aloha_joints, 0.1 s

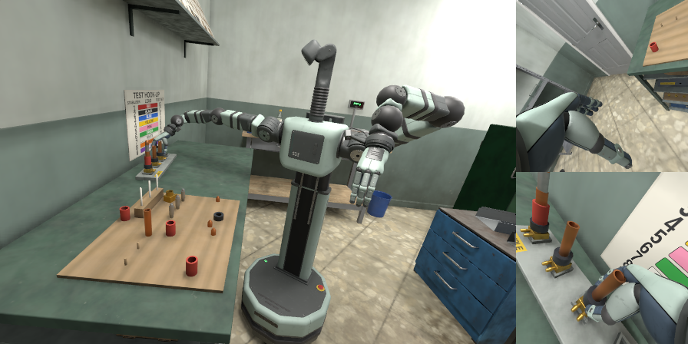R joints 150 80 -73 26 -64 -31 12, 270 -766 66, 16 23 -96, 81 -59 0, 30, tips 12 19 104, 20 61 105, 5 61 105, -8 34 53. L joints 151 49 50 109 65 -8 -33, 504 266 242, 0 0 -100, -100 0 0, 81, tips 13 10 103, 18 -89 104, 3 -89 105, -11 -90 102. Torso joints 704. Base. Camera 1087 291 455, -83 -44 -34, -50 86 11
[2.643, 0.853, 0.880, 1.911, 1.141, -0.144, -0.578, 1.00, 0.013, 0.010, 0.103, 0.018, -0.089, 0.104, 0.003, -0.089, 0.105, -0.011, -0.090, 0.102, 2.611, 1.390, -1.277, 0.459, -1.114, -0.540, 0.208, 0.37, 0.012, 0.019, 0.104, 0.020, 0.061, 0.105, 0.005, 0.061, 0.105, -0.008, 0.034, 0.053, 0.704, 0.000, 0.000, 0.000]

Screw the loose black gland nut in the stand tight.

[2.643, 0.851, 0.881, 1.907, 1.142, -0.147, -0.579, 1.00, 0.013, 0.010, 0.103, 0.018, -0.089, 0.104, 0.003, -0.089, 0.105, -0.011, -0.090, 0.102, 2.467, 1.186, -1.408, 0.792, -1.094, -0.211, 0.295, 0.19, 0.013, 0.029, 0.102, 0.019, 0.056, 0.105, 0.005, 0.057, 0.103, -0.008, 0.034, 0.051, 0.703, 0.000, 0.000, 0.000]
